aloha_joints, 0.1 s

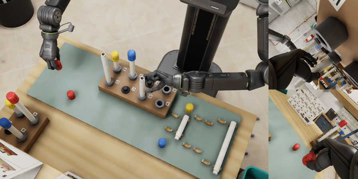R joints 73 70 -74 79 90 -52 -9, 583 -444 162, 0 0 -100, 97 26 0, 23, tips 13 21 105, 20 57 106, 6 57 105, -8 36 47, -18 35 43. L joints 41 32 -67 103 -76 10 38, 510 -73 135, 83 -54 -10, 54 84 -1, 23, tips 13 -20 104, 20 -56 106, 5 -57 105, -8 -36 48, -18 -34 44. Torso joints 740. Base. Camera 996 155 1155, -40 -23 -89, -45 89 -3
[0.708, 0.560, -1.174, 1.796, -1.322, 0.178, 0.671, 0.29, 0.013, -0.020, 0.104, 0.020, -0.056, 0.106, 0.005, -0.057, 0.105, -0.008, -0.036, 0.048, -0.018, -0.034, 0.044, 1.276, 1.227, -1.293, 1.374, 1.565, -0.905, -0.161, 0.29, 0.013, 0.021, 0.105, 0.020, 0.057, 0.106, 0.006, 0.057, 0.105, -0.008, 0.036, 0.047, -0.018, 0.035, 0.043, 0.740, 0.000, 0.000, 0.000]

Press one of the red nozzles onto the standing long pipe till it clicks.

[0.981, 0.682, -1.521, 1.901, -1.338, -0.047, 0.935, 0.43, 0.013, -0.015, 0.104, 0.020, -0.063, 0.106, 0.005, -0.063, 0.105, -0.008, -0.035, 0.051, -0.018, -0.034, 0.046, 1.348, 1.242, -1.257, 1.530, 1.561, -1.031, -0.108, 0.10, 0.015, 0.045, 0.096, 0.018, 0.045, 0.102, 0.005, 0.045, 0.100, -0.009, 0.036, 0.047, -0.018, 0.035, 0.043, 0.740, 0.000, 0.000, 0.000]
